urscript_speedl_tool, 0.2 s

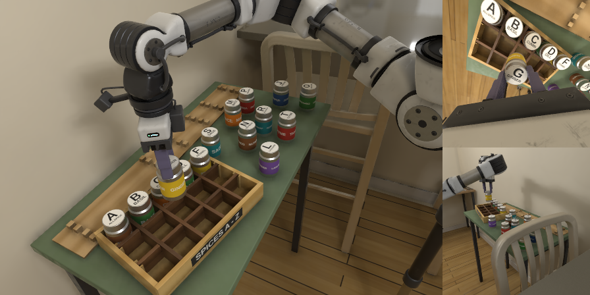R -127 399 463, 1 100 0, -9 0 100, 43. Base. Camera 585, -4 62 78, 100 7 0

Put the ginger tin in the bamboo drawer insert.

speedl(in_tool([0.158, -0.152, 0.004, 0.01, 0.00, -0.04]), a=5)
rq_move(176)
set_base([0.000, 0.000, 0.00])
